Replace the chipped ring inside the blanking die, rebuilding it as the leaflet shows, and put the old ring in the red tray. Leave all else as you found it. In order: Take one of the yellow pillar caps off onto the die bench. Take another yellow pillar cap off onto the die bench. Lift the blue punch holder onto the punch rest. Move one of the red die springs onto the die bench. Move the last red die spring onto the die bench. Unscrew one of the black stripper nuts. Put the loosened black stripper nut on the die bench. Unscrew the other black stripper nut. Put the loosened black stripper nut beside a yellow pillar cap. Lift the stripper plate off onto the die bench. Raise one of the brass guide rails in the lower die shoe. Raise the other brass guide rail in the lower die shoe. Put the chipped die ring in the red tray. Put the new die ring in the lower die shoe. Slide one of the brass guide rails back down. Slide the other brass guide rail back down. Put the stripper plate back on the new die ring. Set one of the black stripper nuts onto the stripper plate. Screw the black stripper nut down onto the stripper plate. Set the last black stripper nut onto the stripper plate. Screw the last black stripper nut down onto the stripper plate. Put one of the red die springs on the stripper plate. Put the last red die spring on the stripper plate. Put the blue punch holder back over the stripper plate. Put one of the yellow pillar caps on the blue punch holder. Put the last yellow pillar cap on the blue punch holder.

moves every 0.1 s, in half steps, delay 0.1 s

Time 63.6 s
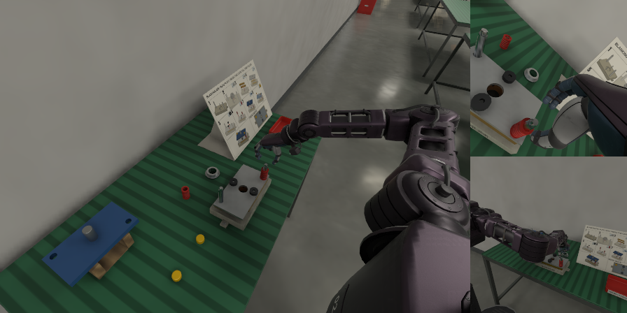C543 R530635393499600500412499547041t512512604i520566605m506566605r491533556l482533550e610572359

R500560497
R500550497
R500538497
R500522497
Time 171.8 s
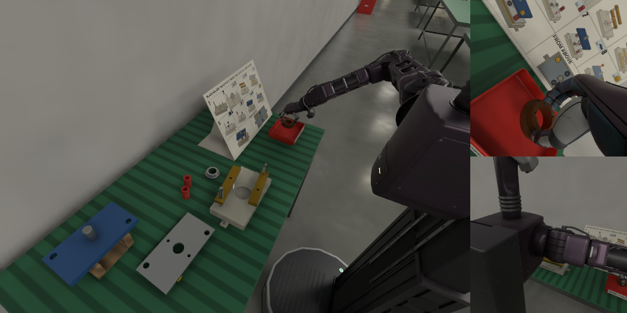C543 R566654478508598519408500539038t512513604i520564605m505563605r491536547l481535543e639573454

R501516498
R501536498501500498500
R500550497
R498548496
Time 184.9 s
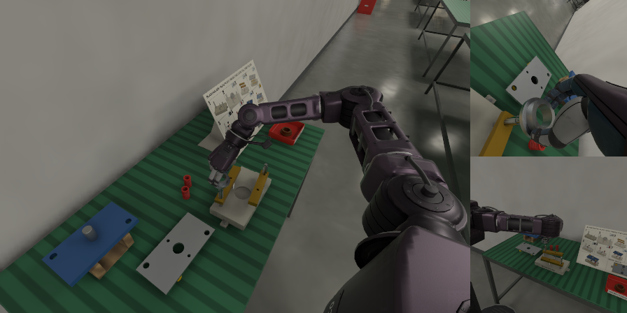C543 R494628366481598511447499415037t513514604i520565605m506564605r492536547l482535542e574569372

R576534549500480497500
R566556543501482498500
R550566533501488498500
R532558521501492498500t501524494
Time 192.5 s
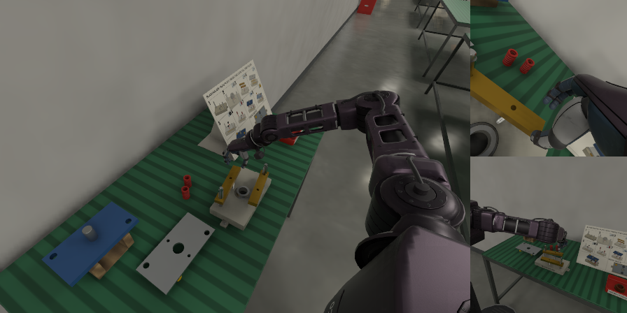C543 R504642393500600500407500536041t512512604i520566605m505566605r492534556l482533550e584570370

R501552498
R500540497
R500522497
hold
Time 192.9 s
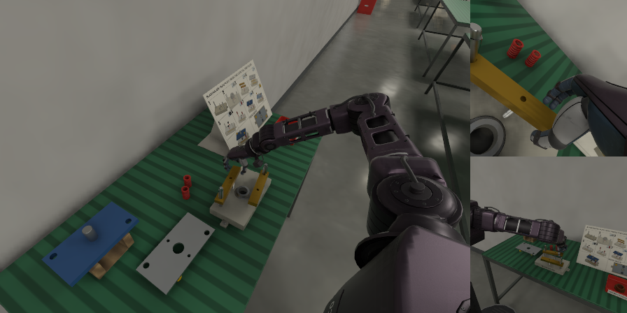C543 R504651393500600500407500536041t512512604i520566605m505566605r492534556l482533550e581572370

hold
Rt500505500i500495500m500495500
hold
Rt500505500
Rt500504500i500496500m500496500
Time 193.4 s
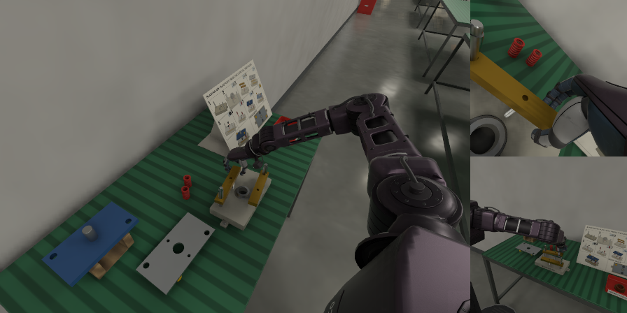C543 R504652393500600500407500536034t513516604i520562605m505562605r492534556l482533550e580572370

Ri500496500m500496500
Rt500503500i500498500m500498500
Rt500503500i500501500m500501500
Ri500498500m500498500
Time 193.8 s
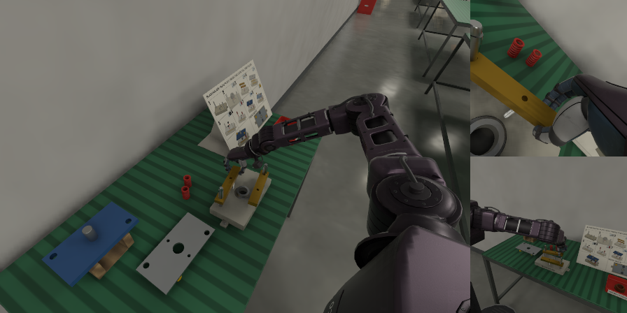C543 R504652393500600500407500536028t513520604i520560605m505561605r492534556l482533550e580572370

Rt501512497i499492498m500492497r500500498l500500499
Rt502521494i499486497m499487496l501500498
Rt502524492i498486496m499486495r500500497
Rt502524492i498486496m499486495l501500498
Rr500500498l500500498
Ri499486496r500500498l500500498
Rt503525491r500500498l500500498
hold
R503498497500502500500r500500498l500501498
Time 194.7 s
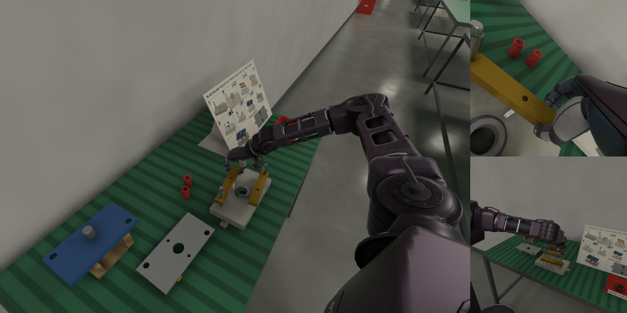C543 R504652393500600500407500536024t513521604i520558605m505558605r492534551l482533546e580572370

R507498495500506500500
R511498493500510500500
R512500492500512500500r500501498l500501499
R513502490500514500500
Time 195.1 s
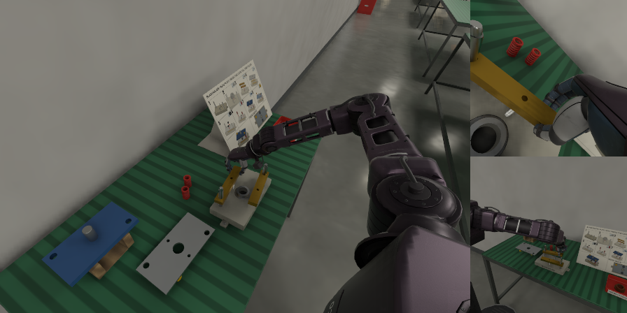C543 R505652393500600500408500539024t513521604i520558605m505558605r492534549l482534544e582572370

R513502490500514500500
R516502490500514500500
R513502490500514500500t502525491r499501499
R508500494
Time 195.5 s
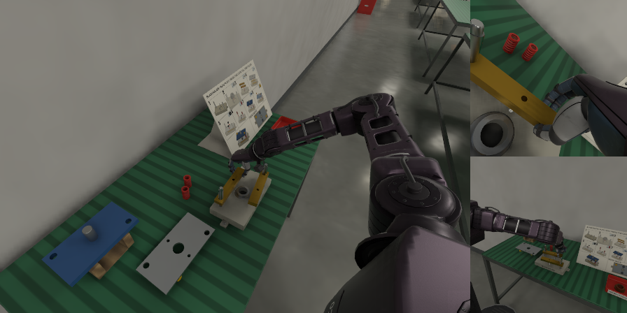C543 R508652391500600500412500547024t513521604i520558605m505558605r492534548l482535543e584572370

R503502497501500498500
R498504499501494498500
R498510499498494499500
R498508499
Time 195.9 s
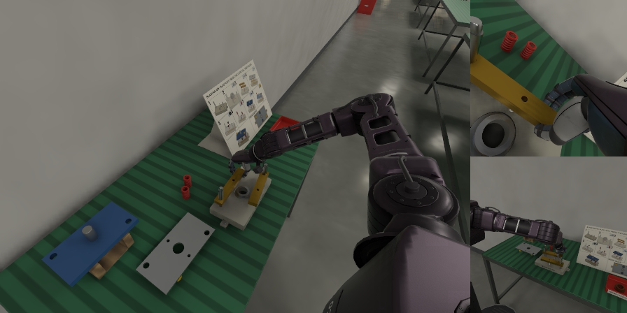C543 R508653391500600500413499549024t512522604i520558605m505559605r491535547l482535543e583572370

R501504498500498500500
hold
hold
hold
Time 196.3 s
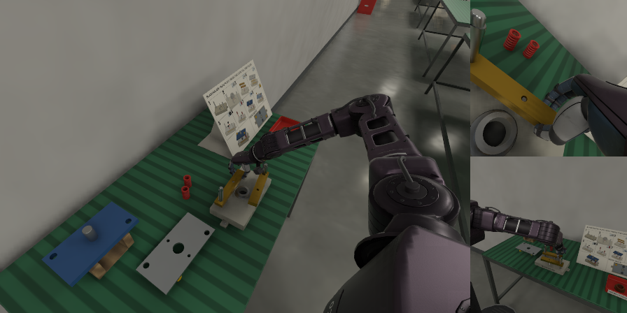C543 R508654392500600500412500548024t513521604i520558605m505558605r491535547l482535543e583572370

R500512497
R500528497
R500536497
R500530497
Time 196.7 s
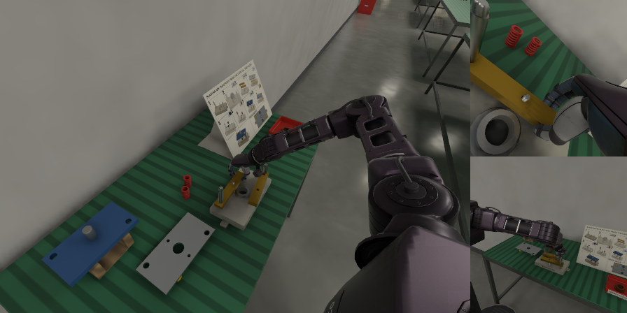C543 R507658392500600500412500548024t513521604i520558605m505558605r491535547l482535543e581573370

R500516497
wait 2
Rt501519494i499490498m500491497r500501500
Rt500507498i500497499m500497499
Rt500499500i500501500m500501500r500499500
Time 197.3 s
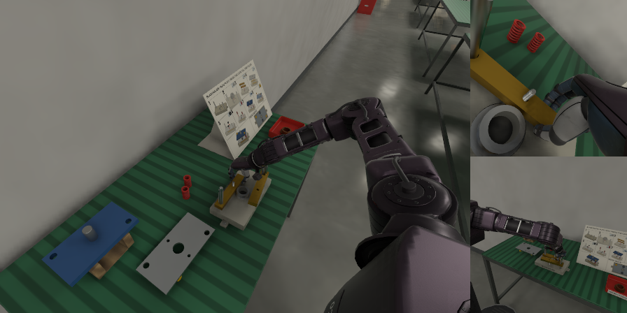C543 R508661392499600500412499548024t512521604i520558605m505558605r491536547l482535543e579575370

Rt500497500i500503500m500503500r500499500
Rt500496500i500505500m500505500
Rt500491500i500509500m500509500r500500503l500499501
Rt501491500i500505500m500505500r500499503l500498504
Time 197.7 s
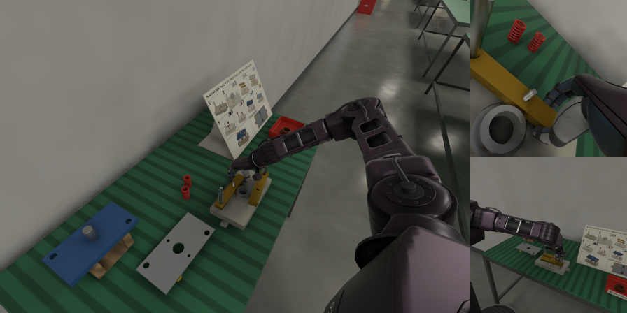C543 R508661391500600500412500548032t512517604i520562605m505562605r491535547l482535543e579575370

Rt501493500r500499506l500499504
hold
Rt500501500
Rt500503500r500500502l500500501
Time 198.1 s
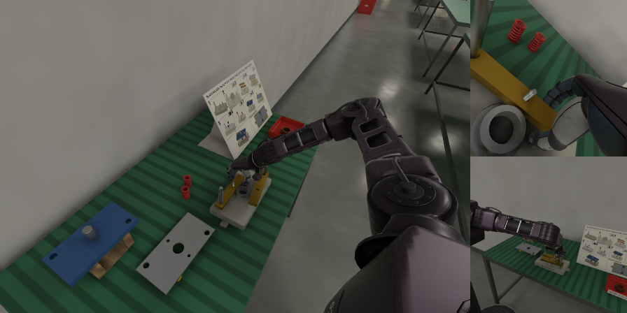C543 R508661391500600500412500548044t513509604i520566605m505567605r492534554l482533547e579575370

Rt500506500i500498500m500498500l501499503
Rt500511499i500495500m500495499r500500499l501500501
Rt500511499r500500497l501501498
R501488498t500504500i500498500m500497500l501500498
R500464497t500493501i500504500m500503501r500500502l500500501
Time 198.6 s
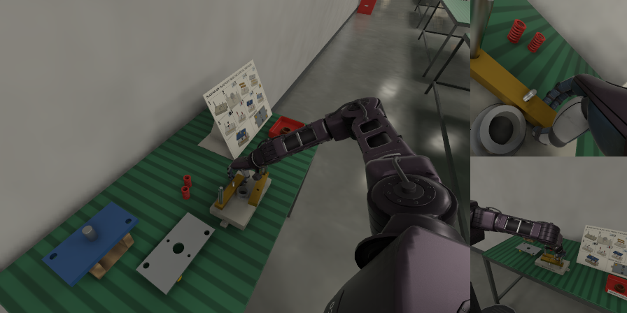C543 R507661392500600500412500548031t513519604i520563605m505563604r492534553l482533548e579575370

R501446493t500491501
R502460491t500494500i500503500r500500502
Rr500500501l500500501
hold
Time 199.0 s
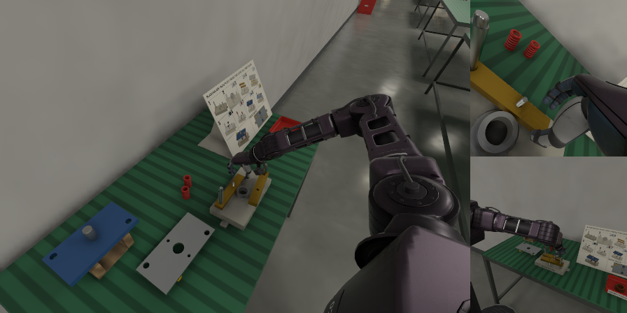C543 R508654391500600500412500548041t513512605i520566605m505566605r492534555l482533549e583572370

hold
R505474484500498500500
R514450467500496500500
R520436450500494500500
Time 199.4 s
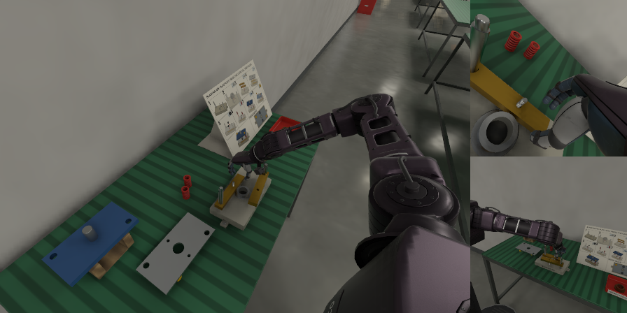C543 R508652390500600500412500547041t513512604i520566605m505566605r492534555l482533550e584572369

R526442436500492500500
R534464417500488500500
R540486403500486500500
R536500408498488499500
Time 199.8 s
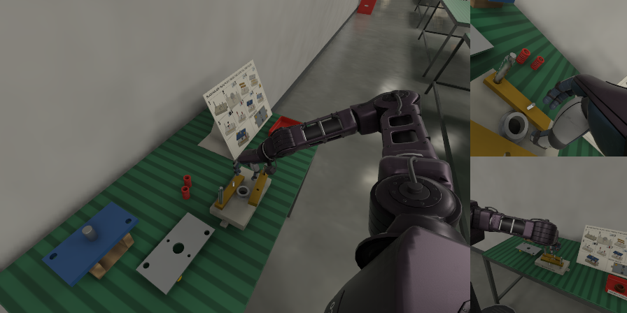C543 R513642378499600501409499542041t513512604i520566605m505566605r492534555l482533550e594567366

R529504426498490499500
R517504454
hold
hold
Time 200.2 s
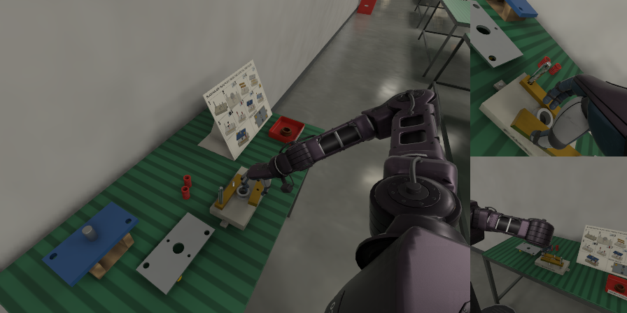C543 R520642364500600501407499536041t513512604i520566605m505566605r492534555l482533550e599565363

hold
hold
R501522498500498500500
R503544497500496500500
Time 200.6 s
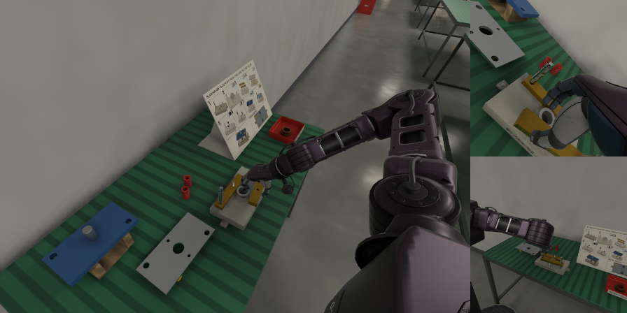C543 R520642364500600500407500536041t513512604i520566605m505566605r492534555l482533550e599565363

R503550497
R500540497
R500522497
R500508497
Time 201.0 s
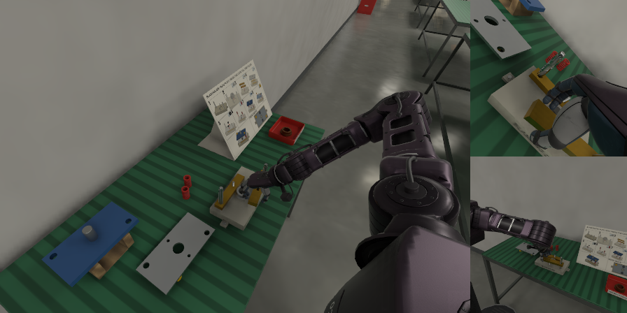C543 R520651364500600500406500534041t513512604i520566605m505566605r492534555l482533550e596567365

hold
Rt500505500i500495500m500495500
hold
Rt500505500i500495500m500495500
R498500499t500504500i500495500m500495500
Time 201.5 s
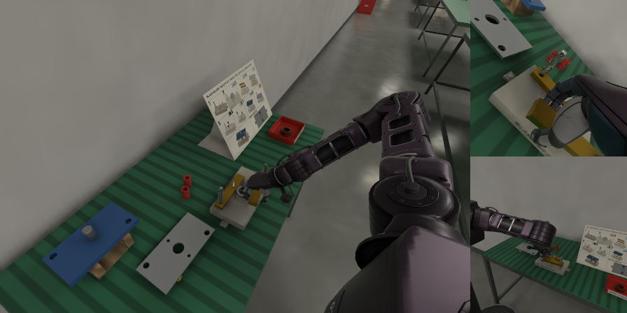C543 R520651363500600500406500534034t513515604i520562605m505562605r492534555l482533550e596567365

Rt500504500i500495500m500495500
Ri499500500m500499500
Rt500501500i500499500m500499499
Rt501510498i499495499m500494498r500500499
Rt501520494i499489497m500489496r500500497l500500498
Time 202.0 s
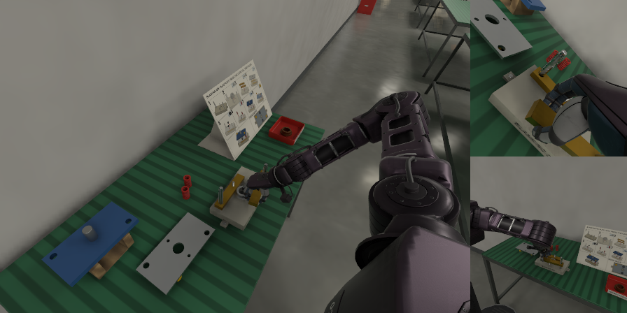C543 R520651363500600500406500534028t513518604i520559605m505559605r492534555l482533550e595567365

Rt502526491i499487496m500486495
Rm500487495l501500498
Ri499487496m499486495r500500498l501501498
Rt502525491r500500498
Rr500500498l500500498
hold
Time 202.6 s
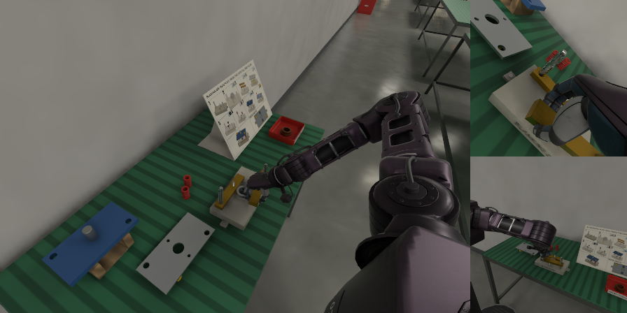C543 R520651363500600500406500534024t513520604i520557605m505558605r492534551l482534546e595567365

Rr500500498l500500498
R497498500
R493498502500506500500
R487500503500510500500r500501499l500501499
R486500504500512500500
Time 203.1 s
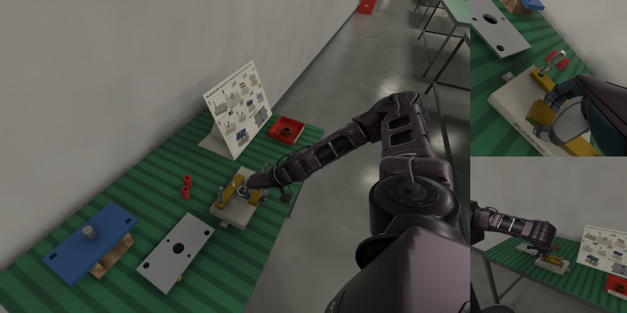C543 R520651364500600500407500536024t513520604i520557605m504557605r492533549l482534544e595568365

R486500504500512500500
R486502504500512500500
R486502504501512498500t503526491m500487495r500501499l500500499
R488502506501512498500
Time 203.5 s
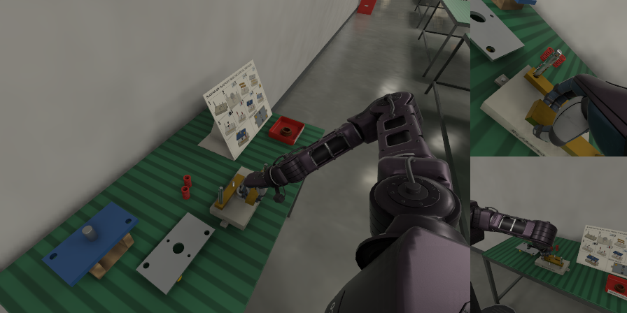C543 R517651365500600500410500544024t513520604i520557605m504557605r492534548l482535543e593569366

R487502507500512500500
R487504507500512500500
hold
R500500497500498500500
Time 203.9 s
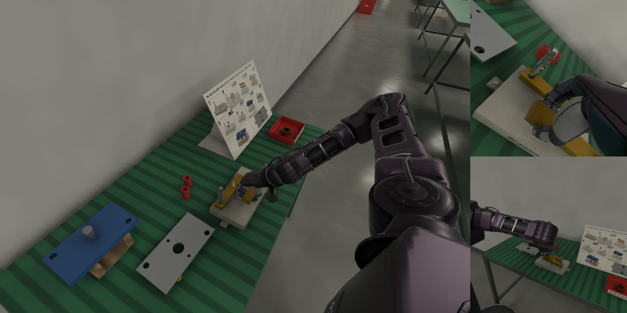C543 R515652366500600500414500551024t513519604i520556605m505556605r492535547l482535543e590570368

R504504495502494501500
R504510495502494501500
R504508495500496500500
hold
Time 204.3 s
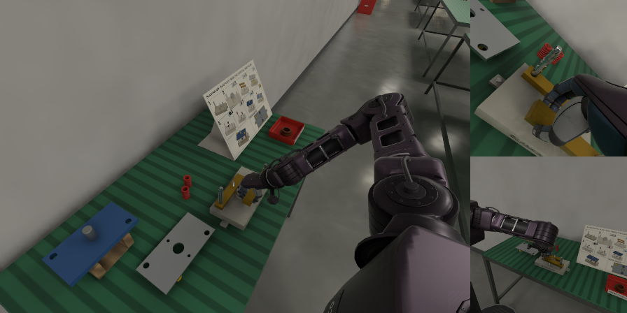C543 R516654366500600500412500548024t513519604i520556605m505557605r492535547l482535543e590570368

hold
R500498497
hold
R500498497
R500512497
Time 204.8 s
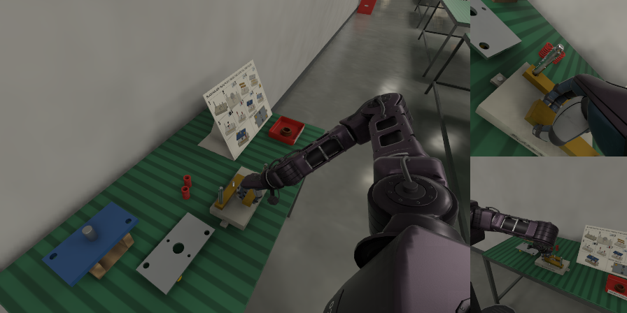C543 R516655366500600500412500548024t513520604i520557605m505557605r492535547l482535543e589570368

R500528497
R503534497
R503530497
R500516497
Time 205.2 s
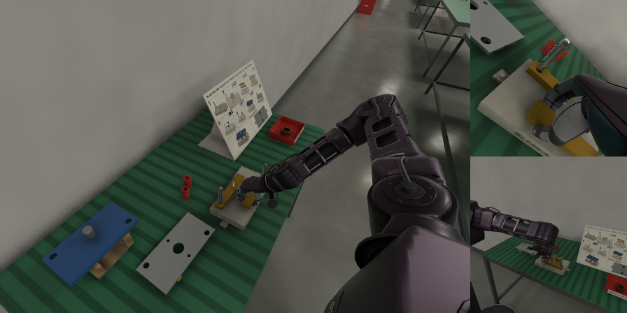C543 R516659365500600500412500548024t513520604i520557605m505557605r492535547l482535543e587572369

R500506497
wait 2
Rt502520494i498491498m500490497r500501500
Rt501507499i499497499m500497499
Rt500499500i500501500m500501500r500499500
Rt500497500i501503500m500503500r500499500
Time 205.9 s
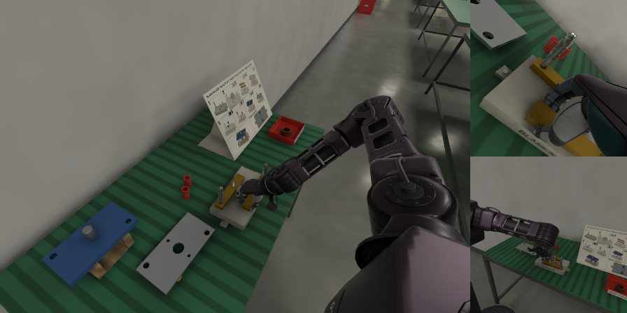C543 R516661365500600500412500547025t513520604i520557605m505557605r492536547l482535543e586573369

Rt500495500i501505500m500505500
Rt500492500i500509500m500509500r500500503l500499503
Rt500495500i500510500m500509500r500499503
Ri499509500m500508500r500499506l501499505
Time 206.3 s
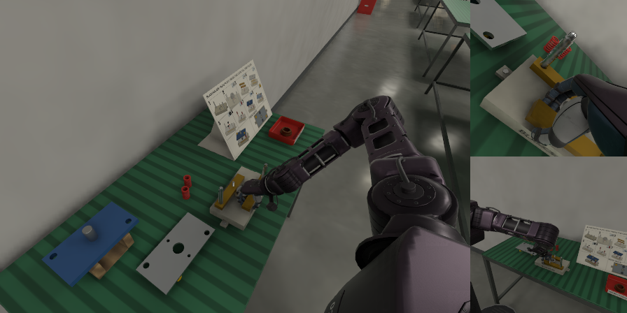C543 R516661365500600500412500548035t513514604i521562605m505562605r492535548l482534543e586573369

Rl500499503
Rt500501500
Rr500500502l500500501
Ri500499500m501501501l501500502
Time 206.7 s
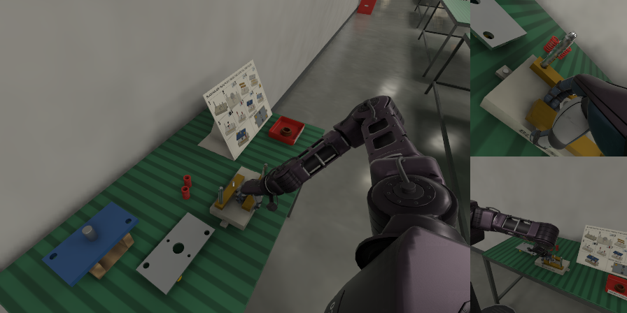C543 R516661365500600500412500548045t513513604i520571605m505569605r492534554l482533548e586573369

Rm501500501
Ri500498500
R498488499t500494500i500502500m500506500l500500501
R498464499i500502500
R493438497m500503500
R483418489m500499500
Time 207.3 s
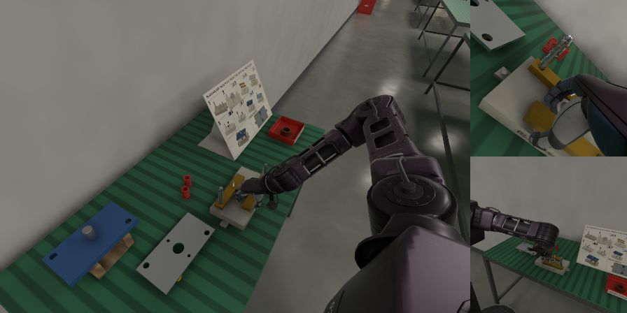C543 R516659366500600500412500548051t513509604i520571605m506573605r492534555l482533550e587572368

R471406482
R465400477500500500500
R459406474m500499500
R459424474502502501500
